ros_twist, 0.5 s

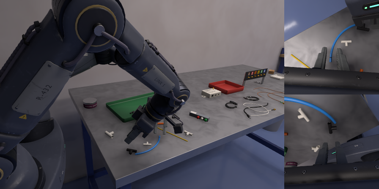R 395 -82 57, -48 32 -82, -55 -84 0, 16. L 518 -51 40, -26 -51 -82, -89 46 0, 22. Camera 255 -583 427, 31 87 -38, 95 -32 3

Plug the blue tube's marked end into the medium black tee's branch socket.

right_twist: {linear: {x: 0.000, y: 0.000, z: 0.000}, angular: {x: 0.00, y: 0.00, z: 0.00}}
right_gripper: {position: 0.016}
left_twist: {linear: {x: -0.002, y: -0.005, z: -0.040}, angular: {x: 0.00, y: 0.00, z: 0.00}}
left_gripper: {position: 0.022}
